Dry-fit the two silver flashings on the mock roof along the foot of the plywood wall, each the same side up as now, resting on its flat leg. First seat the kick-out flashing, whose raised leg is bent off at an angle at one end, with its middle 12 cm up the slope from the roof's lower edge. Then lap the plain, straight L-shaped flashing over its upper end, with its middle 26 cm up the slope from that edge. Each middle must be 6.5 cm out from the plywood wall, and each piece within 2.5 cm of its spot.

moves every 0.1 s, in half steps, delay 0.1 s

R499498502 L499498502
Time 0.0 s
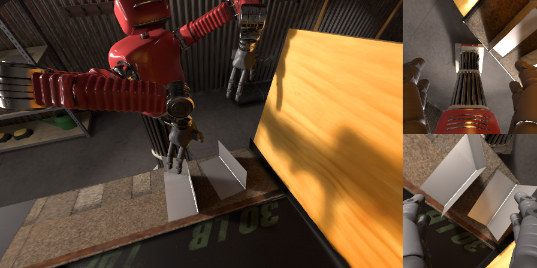C550 R484634341500600500550500586126t518426647i518574647m482574647r482426647e405557333 L538608402500600500450500413126t518574647i518426647m482426647r482574647e541561483

R499496502t500504500i500496500m500496500r500504500 L499492512
R499492502t500507500i500493500m500493500r500507500 L499484524
Rt500510500i500490500m500490500r500510500 L501470546
Rt500510500i500490500m500490500r500510500 L503458567
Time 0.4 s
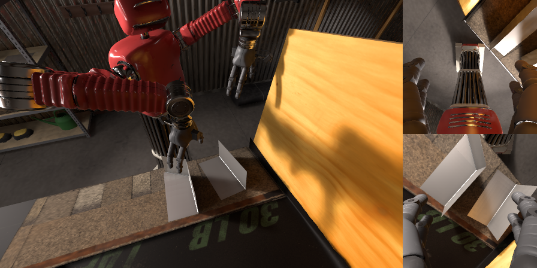C550 R485633341500600500550500586117t518433647i518567647m482567647r482433647e405557333 L538605407500600500450500413126t518574647i518426647m482426647r482574647e541559488

Rt500509500i500490500m500490500r500510500 L504448582
R497496500t500507500i500489500m500489500r500511500 L504444590
Rt500505500i500489500m500489500r500511500 L504444590
Rt500505500i500489500m500489500r500511500 L502450581e495484571
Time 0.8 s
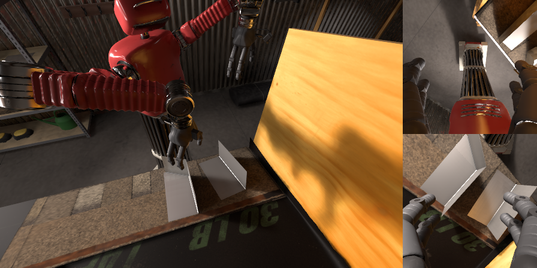C550 R484633341500600500550500586095t518443647i518554647m482554647r482446647e404557333 L539595424500600500450500414126t518574647i518426647m482426647r482574647e543556504

Rt500506500i500489500m500489500r500511500 L502456568
Rt500507500i500489500m500489500r500511500 L502470548
R499498502t500508500i500489500m500489500r500511500 L501482526
Rt500509500i500489500m500489500r500511500 L500492510
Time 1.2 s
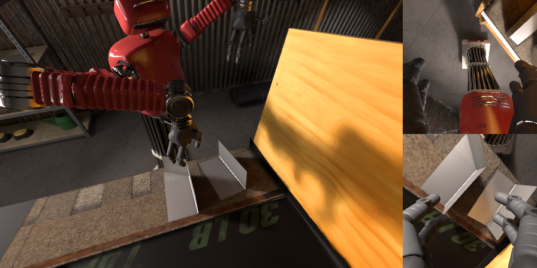C550 R484633341500600500550500586074t518451647i518541647m482541647r482459647e404557333 L540588435500600500450500414126t518574647i518426647m482426647r482574647e542555513

Rt500509500i500489500m500489500r500511500
Rt500509500i500495500m500495500r500505500
Rt500509500i500496500m500496500r500504500
Rt500509500
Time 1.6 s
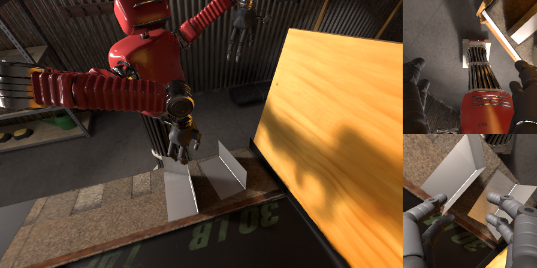C550 R484633341500600500550500586054t518462647i518533647m482533647r482467647e404557333 L540588435500600500450500414126t518574647i518426647m482426647r482574647e542554513

Rt500505500
R497496500t500501499i500497499m500497499r500503499 L497496500
Rt500505499i500491498m500491498r500509498
Rt500502500i500499500m500499500r500501500
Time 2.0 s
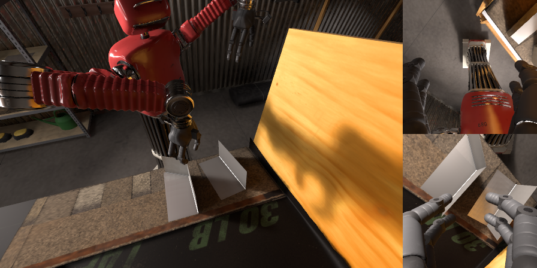C550 R484633341500600500550500586045t518467646i518529646m482529646r482471646e404557333 L539588435500600500450500414126t518574647i518426647m482426647r482574647e541554513

R499496502i500502500m500502500r500498500
R499496502 L499496502
hold
R497498500
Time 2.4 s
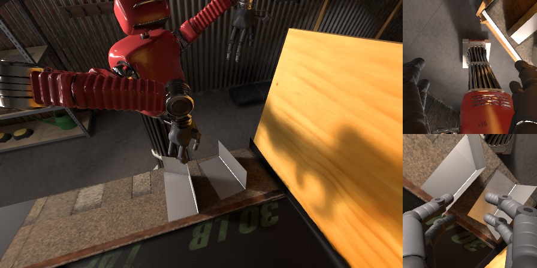C550 R484633341500600500550500586045t518469647i518530646m482530646r482470646e404557333 L539588435500600500450500414126t518574647i518426647m482426647r482574647e541554513

R495496496
R490496493498498499500
R487494488
R482494484497498500500
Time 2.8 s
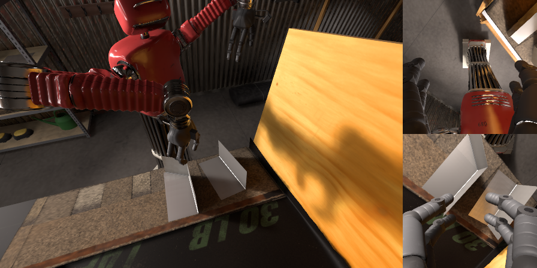C550 R483632339500600499550500587046t518469647i518531646m482531646r482469646e402557333 L539588435500600500450500414126t518574647i518426647m482426647r482574647e541554513

R480494480497498500500e480500503
R477494478496496499500e475500504
R473492475497494498500e468502504
R469492472497494498500e466506502
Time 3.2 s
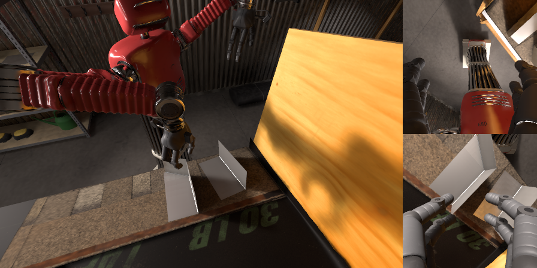C550 R478631334501600497547502588046t518469647i518531646m482531646r482469646e397558333 L540588436500600500450500414126t518574647i518426647m482426647r482574647e541554513

R465494470496494499500e464508501 L497498500
R462496470496494499500e462512502
R460496470497492500500e459514502
R458498469497490500500e457518501
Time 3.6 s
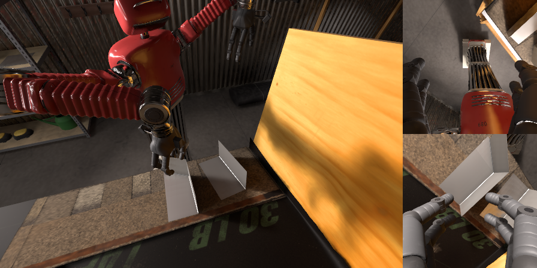C550 R471631328502600495543504590046t518469647i518531646m482531646r482469646e388561333 L539588435500600500450500414126t518574647i518426647m482426647r482574647e542554513

R457500471497490500500e457520501
R456504472497488500500e457526501
R456508475498486499500e454530501
R457510478498484499500e457532501
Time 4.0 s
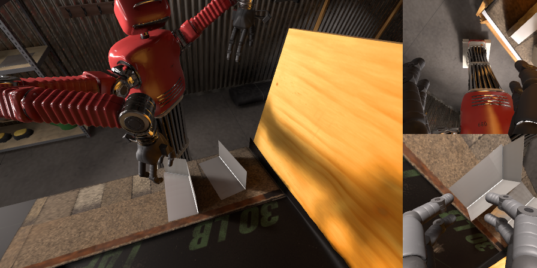C550 R462632322504600494534504594046t518469647i518531646m482531646r482469646e378566333 L539588435500600500450500414126t518574647i518426647m482426647r482574647e541554513

R460514480500484500500e461536499
R462518484500482500500e464542498
R465522487500478500500
R470524490500476500500
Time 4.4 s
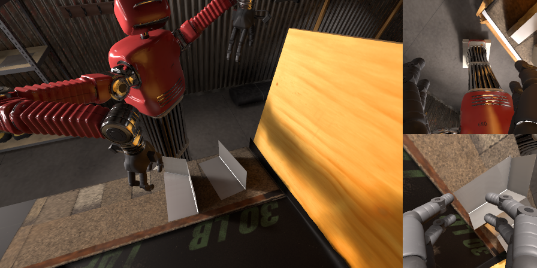C550 R454636318505600495521504598046t518469647i518531646m482531646r482469646e370575333 L539588435500600500450500413126t518574647i518426647m482426647r482574647e541555513

R476526495502474501500e478546493
R483528500503472500500e482552491
R490530503501470498500e485558489
R495530506501468498500e491560488
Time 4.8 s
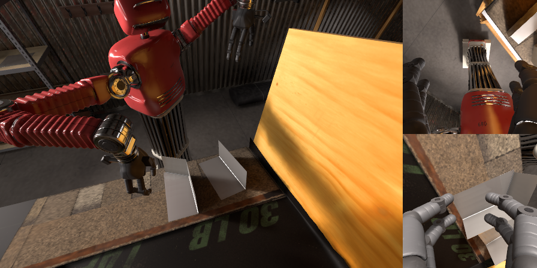C550 R451643317507600497501503600046t518469647i518531646m482531646r482469646e366586332 L539588435500600500450500414126t518574647i518426647m482426647r482574647e541554513

R500530510500464500500e499556487
R508528513500464500500e505552486
R515528516498460499500e512556484
R521526518498458499500e517552483
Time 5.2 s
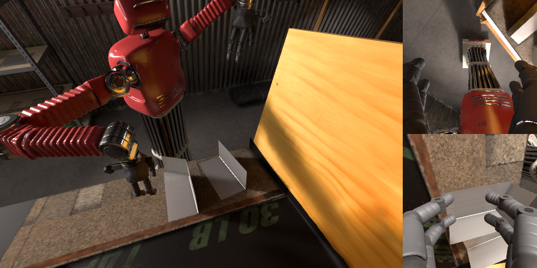C550 R452649320508600499474503596046t518469647i518531646m482531646r482469646e366598329 L539588436500600500450500414126t518574647i518426647m482426647r482574647e541554513

R524522518496458499500e526544482
R527518520494458501500
R532514524494456501500
R535510523493456500500e537532483 Le501500498
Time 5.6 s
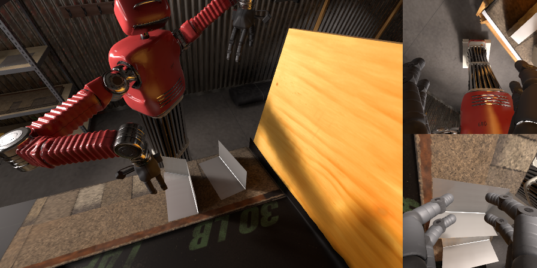C550 R458654324508600499445505583046t518469647i518531646m482531646r482469646e372607325 L539588435500600500450500414126t518574647i518426647m482426647r482574647e541555513

R536508522490454500500e541522481
R538502523489452502500e546518482
R539500524488454503500e549514481
R538496523488456503500e549508484
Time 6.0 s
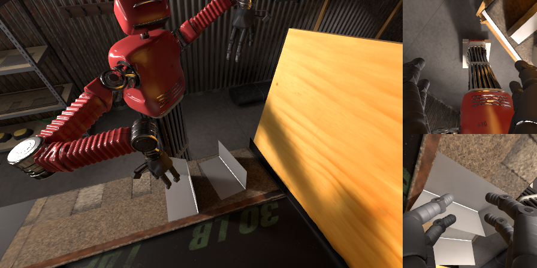C550 R466655328508600494421510560046t518469647i518531646m482531646r482469646e382611322 L539588435500600500450500414126t518574647i518426647m482426647r482574647e542554513

R535494520486458502500e547502487
R533492519485458504500e544498488
R533488516485460504500e545492489
R531484515484462505500e543488489
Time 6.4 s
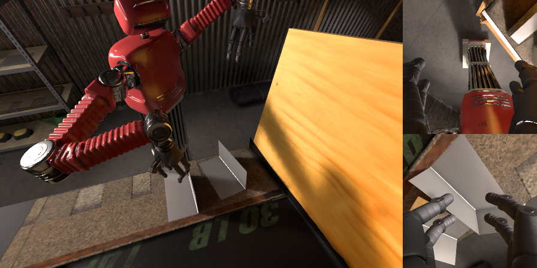C550 R474654332508599486406512532046t518469647i518531646m482531646r482469646e391611319 L539588435500600500450500414126t518574647i518426647m482426647r482574647e542555513

R528484513484464505500e540490492
R525482513484466505500e538488493
R522484511484470505500e536484494
R520482510482472504500e534484495
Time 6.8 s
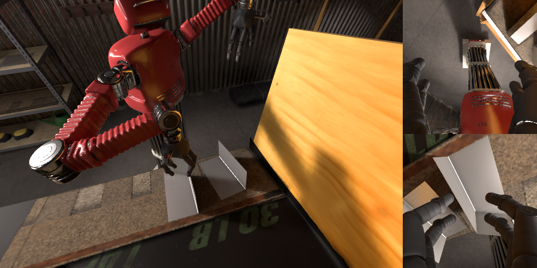C550 R479651334509597476401511507046t518469647i518531646m482531646r482469646e400608318 L539588435500600500450500414126t518574647i518426647m482426647r482574647e542555513

R518482509484474505500e531480498 Le500500500
R517482507485476507500e527482497
R514482505485480507500e524482498
R511484505486482505500e524484501
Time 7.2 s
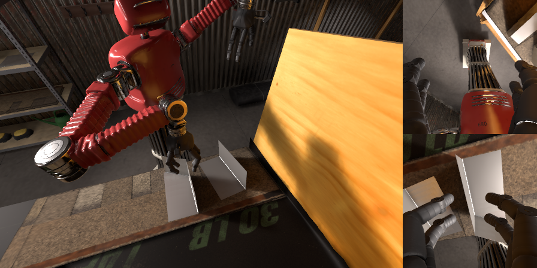C550 R483648335509594467401506488046t518469647i518531646m482531646r482469646e406604317 L539588435500600500450500414126t518574647i518426647m482426647r482574647e542555513

R509484504489484505500e517486500
R508486503490486503500e516488502
R506488502492490504500e510484500
R503490502493492502500
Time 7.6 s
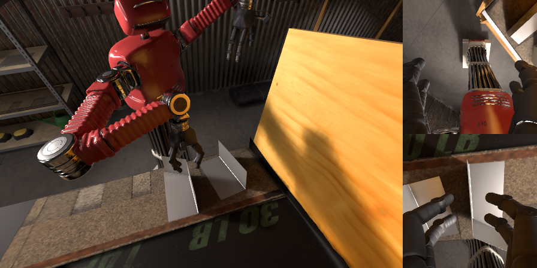C550 R485645335510591461402502478046t518469647i518531646m482531646r482469646e409601317 L539588435500600500450500414126t518574647i518426647m482426647r482574647e542555513

R502494501496494502500
R502496501497496500500
R500496500
hold
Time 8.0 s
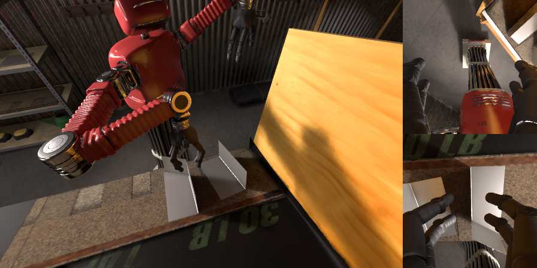C550 R486644335511591459403500475046t518469647i518531646m482531646r482469646e410600317 L539588435500600500450500414126t518574647i518426647m482426647r482574647e541555513

hold
R498516496t500503500i500498500m500498500r500502500
R500538490t500507500i500494500m500494500r500506500
R502564484t500510500i500491500m500491500r500509500
R504580478t500511500i500489500m500489500r500511500
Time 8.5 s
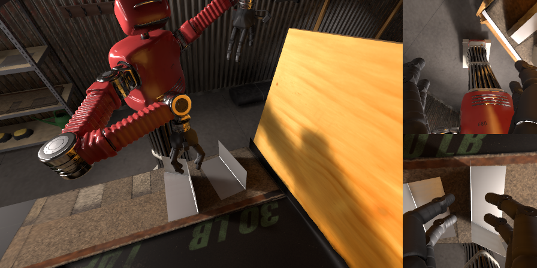C550 R486650334511591459403500475038t518474647i518528646m482528646r482472646e409604317 L539588435500600500450500414126t518574647i518426647m482426647r482574647e541555513

R504584478t500506500i500490500m500490500r500510500
R501576481t500505500i500495500m500495500r500505500
R501558486t500501500i500499500m500499500r500501500e499516502
R502536491t500508497i500492497m500492497r500508497e502506501
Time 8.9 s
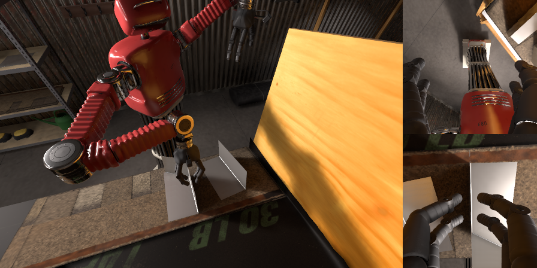C550 R487667329511591459403500475020t518482647i518518646m482518646r482482646e407609317 L539588435500600500450500414126t518574647i518426647m482426647r482574647e542555513

R501516496t500501500i500499500m500499500r500501500
Rt500504499i500495499m500495499r500505499
R499498502t500508497i500489496m500489496r500511496
Rt500500501i500500501m500500501r500500501
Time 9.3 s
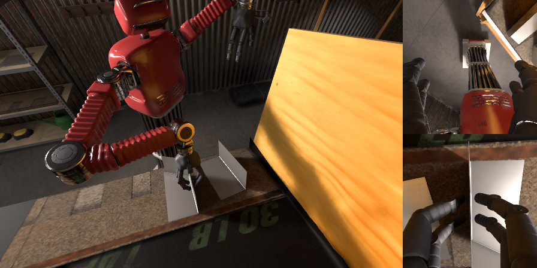C550 R487671328511591459403500475012t518486646i518514645m482514645r482486645e407610317 L539588435500600500450500414126t518574647i518426647m482426647r482574647e542555513

Rt500501502i500499502m500499502r500501502
Rt500500502i500501503m500501503r500499503
Rt500504500i500497501m500497501r500502501
Rt500505500i500495500m500495500r500505500
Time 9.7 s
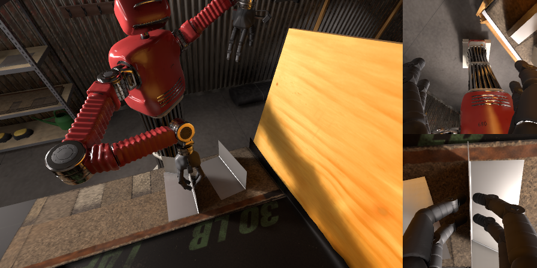C550 R487671329511591459403500475006t518489647i518511647m482511647r482489647e407610317 L539588435500600500450500414126t518574647i518426647m482426647r482574647e542555513

Rt500505500i500495500m500495500r500505500
Rt500504500i500495500m500495500r500505500
Rt500504498i500493497m500493497r500506497
Rt500514492i500479488m500479488r500520489
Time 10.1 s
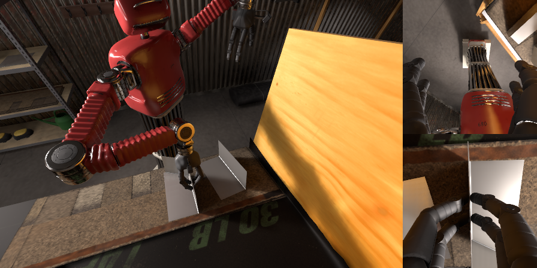C550 R487671329511591459403500475000t518493647i518508647m482508647r482493647e407610317 L539588435500600500450500414126t518574647i518426647m482426647r482574647e542555513

Rt500523486i500467478m500467478r500531479
Rt500525484i500466475m500466475r500534476
Ri500466476m500467476r500533477
Rm500467477
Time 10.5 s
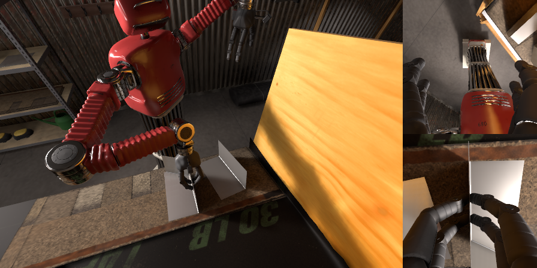C550 R487671329511591459403500475000t518495646i518506646m482506645r482494645e407610317 L539588435500600500450500414126t518574647i518426647m482426647r482574647e542555513

R499494502
R499482504
R500466510
R511446518
R523430527
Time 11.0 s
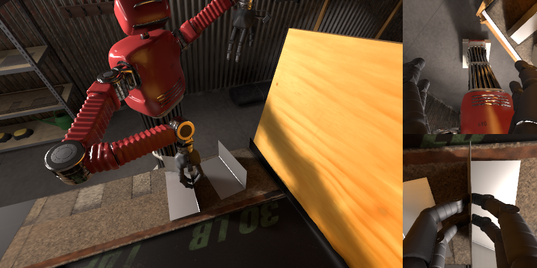C550 R488668329511591459403501475000t518495645i518506646m482506645r482494645e408609317 L539588435500600500450500414126t518574647i518426647m482426647r482574647e542555513

R532422531
R530428530
R523444522
R514462515
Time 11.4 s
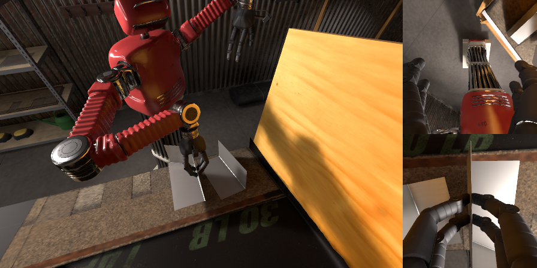C550 R494652336511590459403501475000t518495645i518506646m482506645r482494645e418603318 L540588435500600500450500414126t518574647i518426647m482426647r482574647e542555513

R507478508
R500490503
hold
hold
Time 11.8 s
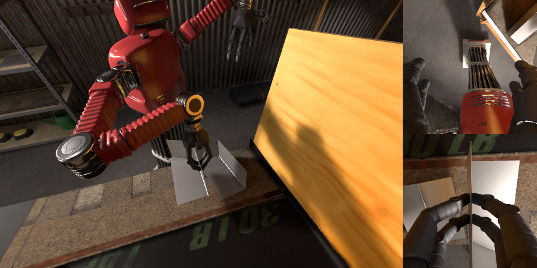C550 R496649337511590459403501475000t518495645i518506646m482506645r482494645e420602318 L539588435500600500450500414126t518574647i518426647m482426647r482574647e542555513

R510486510
R523470519502498497500
R542450534503496492500e543476509
R557438544503494490500e555470513
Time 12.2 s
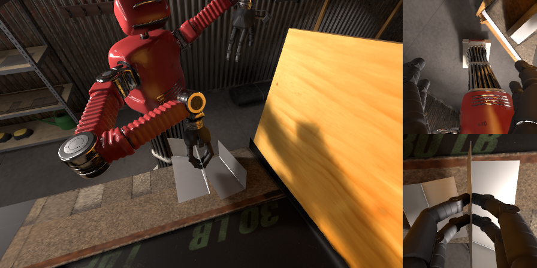C550 R499645339513591460403503474000t518495645i518506646m482506645r482495645e425600319 L539588435500600500450500414126t518574647i518426647m482426647r482574647e542554513

R569434551502492487500e564470517
R579440555503492485500e565470520
R585456553506492482500
R594468551507490480500
